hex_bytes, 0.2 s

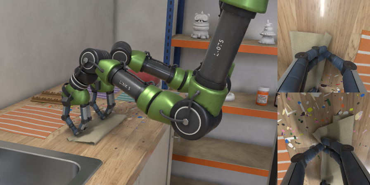R -113 396 1109, 4 100 -1, 95 -4 -30, 0, tips 0 -7 145, 12 4 147, -12 4 147. L -177 396 954, 4 100 -1, -95 4 29, 0, tips 0 7 145, 12 -1 146, -12 -3 147. Base. Camera 1330, 1 27 96, 100 -5 0

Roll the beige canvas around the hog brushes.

7FD80880C9227F9800FFF80080080080080080080080080080180481D6C77F97FFFFF800800800800800800800800800800800800
